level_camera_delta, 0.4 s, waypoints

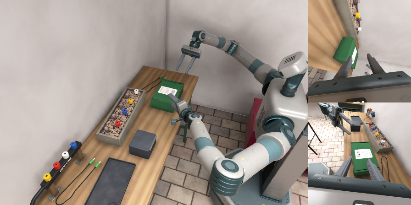R 175 785 1213, -45 64 -62, -81 0 59, 60. L 93 816 946, -37 22 90, -29 -95 12, 60. Base. Camera 1769, -1 66 75, 100 1 0

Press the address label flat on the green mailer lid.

R506495509500500500500 L500500500 B500500500
